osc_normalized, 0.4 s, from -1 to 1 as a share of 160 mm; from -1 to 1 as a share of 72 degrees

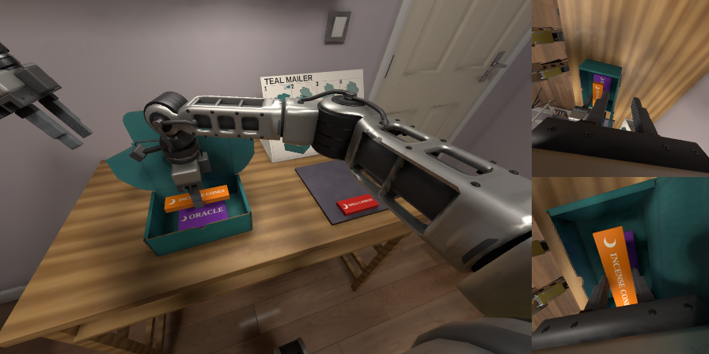R 472 42 93, 0 0 -100, 100 2 0, 38. L 548 233 250, -3 -34 -94, 100 1 -4, 40. Base. Head -17 41. Camera 120 -25 435, 72 -22 -66, -29 -96 0

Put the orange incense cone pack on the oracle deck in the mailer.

[0.000, 0.001, -0.291, 0.000, 0.000, 0.000, 0.45, 0.000, 0.000, 0.000, 0.000, 0.000, 0.000, 0.28, 0.000, 0.000, 0.000, 0.000, 0.000]
